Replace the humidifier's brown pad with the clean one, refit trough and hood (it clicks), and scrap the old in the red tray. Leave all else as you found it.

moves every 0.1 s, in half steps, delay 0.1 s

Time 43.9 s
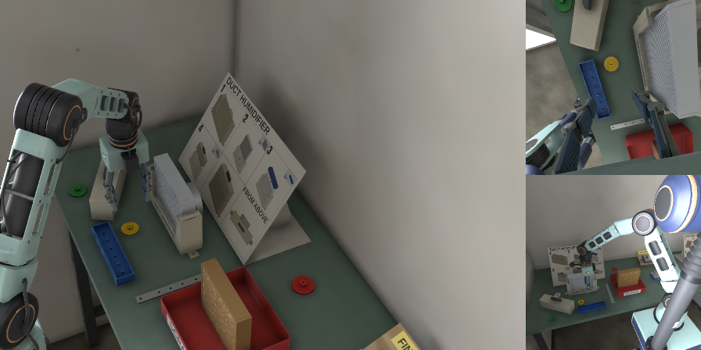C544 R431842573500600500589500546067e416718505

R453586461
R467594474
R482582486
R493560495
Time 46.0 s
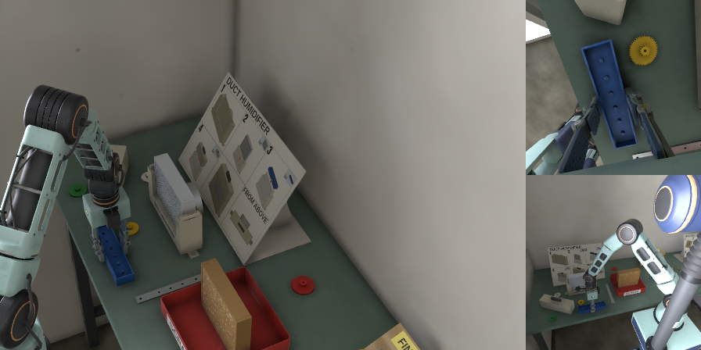C544 R423874566500600500589500546044e417730519

R500498500
R500484500
R500464500
R500432500
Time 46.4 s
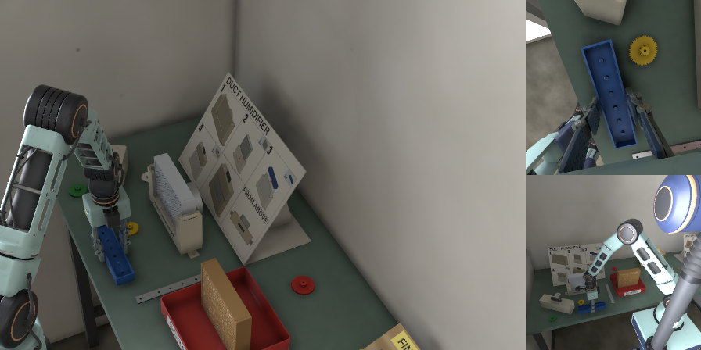C544 R423871566500600500589500546044e416728517

R502406502
R507392505
R511392511
R520392518
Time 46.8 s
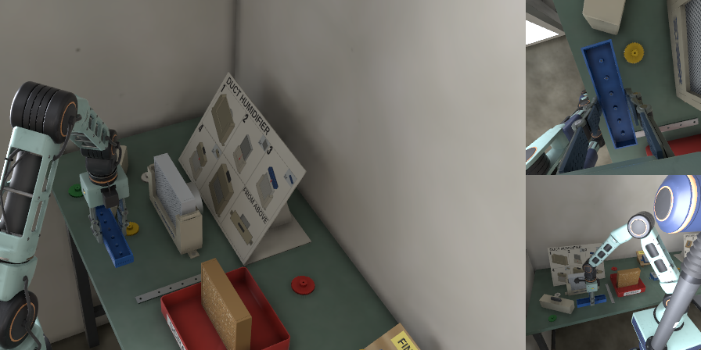C544 R424851567500600500589500546044e414717504

R531396525
R547414541
R563436555
R578468565
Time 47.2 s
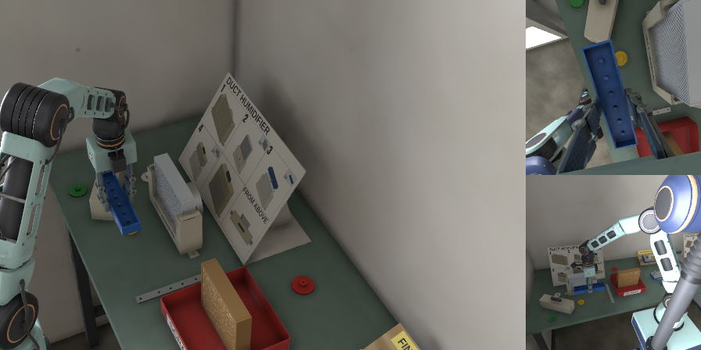C544 R432830573500600500589500546044e416716501

R587490570
R587504572
R585504571
R569502558
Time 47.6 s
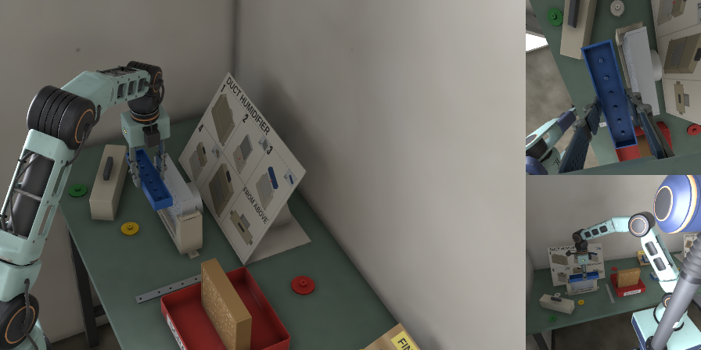C544 R450828588499600499589501546044e426728513

R549502541
R525502521
hold
R500498500
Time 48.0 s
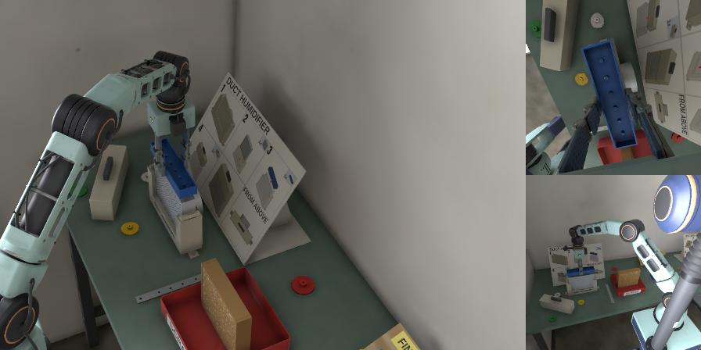C544 R459828596500600499589501546044e429734517

hold
hold
hold
R500514500
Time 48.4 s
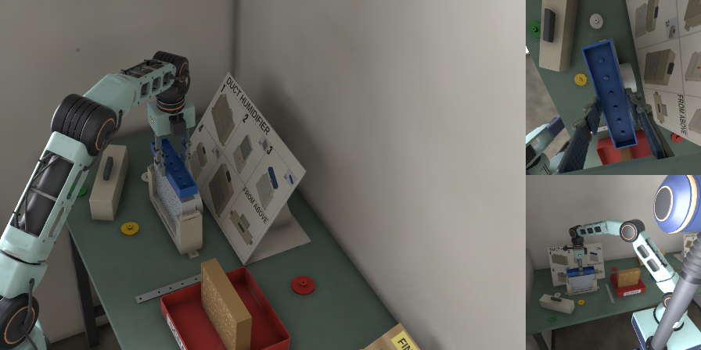C544 R459828596500600500589500546044e429734517

R500526500
R500528500
R500522500
R500520500
